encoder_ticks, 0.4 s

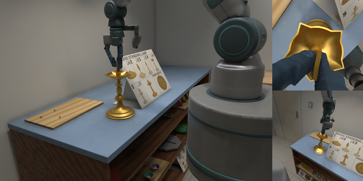R joints -1 28 105 0 46 -124, 561 7 247, 0 0 -100, -82 -57 0, 6. Torso joints 259. Base. Camera -176 711 439, 64 -71 -30, -75 -66 -3
2039,2368,3244,2047,2576,637,6,259,0,0,2048

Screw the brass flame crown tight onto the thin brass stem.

2034,2369,3241,2044,2579,1269,0,259,0,0,2048
